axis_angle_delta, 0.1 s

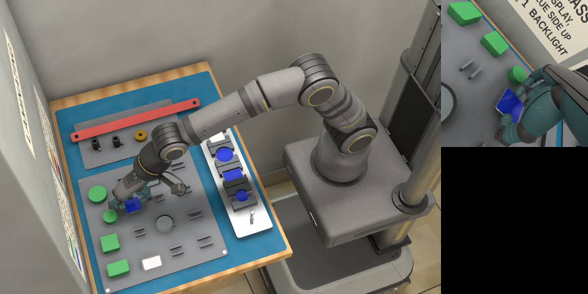R 603 16 829, 0 0 -100, 100 0 0, 19, tips 14 17 91, 14 60 91, 6 37 56. Base. Camera 614 655 1980, -18 -52 -83, -94 33 0

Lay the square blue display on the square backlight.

position: -0.1 0.0 0.9; gripper: 0.4; thumb: 0.0 0.2 -0.1; index: 0.0 -0.4 -0.1; middle: 0.0 0.0 -0.2
base: 0.0 0.0 0.0
